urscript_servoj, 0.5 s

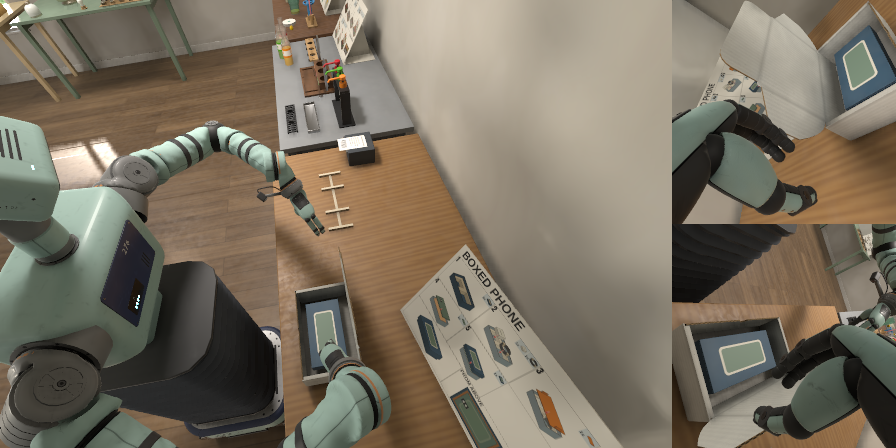R joints 50 45 -15 89 141 -131 -33, 491 -222 1018, 21 7 -98, -46 89 -4, 29, tips 13 19 104, 18 60 105, 4 60 105. L joints 44 66 -39 118 89 -58 5, 470 167 977, 21 -6 -98, -45 88 -16, 35, tips 12 -15 105, 17 -63 106, 4 -63 106. Torso joints 274. Base. Camera 515 -382 1692, 2 61 -79, 98 -15 -9
servoj([0.8772, 0.7884, -0.2606, 1.5518, 2.4590, -2.2859, -0.5682]) # right
rq_move(164) # right
set_thumb([0.013, 0.019, 0.104]) # right
set_index([0.018, 0.060, 0.105]) # right
set_middle([0.004, 0.060, 0.105]) # right
servoj([0.7695, 1.1538, -0.6871, 2.0631, 1.5601, -1.0089, 0.0912]) # left
rq_move(144) # left
set_thumb([0.012, -0.015, 0.105]) # left
set_index([0.017, -0.063, 0.106]) # left
set_middle([0.004, -0.063, 0.106]) # left
set_torso([0.274])
set_base([0.000, 0.000, 0.0000])

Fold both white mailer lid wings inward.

servoj([1.0735, 0.7483, -0.3974, 1.2386, 2.6149, -2.4606, -0.7684]) # right
set_thumb([0.012, 0.018, 0.104]) # right
servoj([1.0874, 0.9343, -0.7752, 1.6867, 2.1796, -1.4108, -0.5986]) # left
rq_move(166) # left
set_thumb([0.013, -0.018, 0.105]) # left
set_index([0.018, -0.059, 0.105]) # left
set_middle([0.004, -0.059, 0.105]) # left
set_base([0.000, 0.000, -0.0001])
